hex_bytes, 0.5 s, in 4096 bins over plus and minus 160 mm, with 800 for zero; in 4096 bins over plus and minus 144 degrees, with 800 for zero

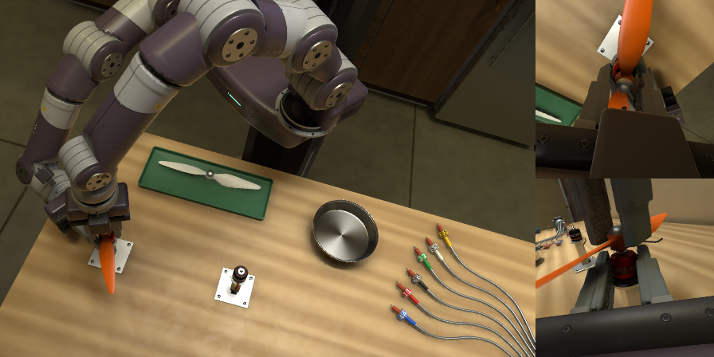R -150 859 369, 73 -13 -67, -67 1 -74, 28. L -149 823 367, 0 100 0, -98 0 -22, 31. Base. Camera 1795, 15 84 52, 98 -18 0

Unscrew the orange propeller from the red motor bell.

800800800800800800FFF8037FF77D80680387FA89800800800
